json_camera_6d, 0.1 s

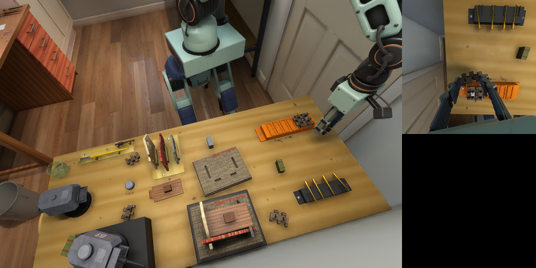R 403 -27 610, 8 51 85, -86 46 -20, 49. Base. Camera 619, -8 -51 -86
{"arm": {"position": [0.403, -0.027, 0.610], "rotation": [0.499, 0.721, -0.480, -0.863, 0.463, -0.201], "gripper": 0.049}, "base": [0.000, 0.000, 0.000]}

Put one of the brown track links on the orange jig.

{"arm": {"position": [0.389, -0.035, 0.611], "rotation": [0.214, 0.828, -0.518, -0.974, 0.223, -0.045], "gripper": 0.040}, "base": [0.000, 0.000, 0.000]}
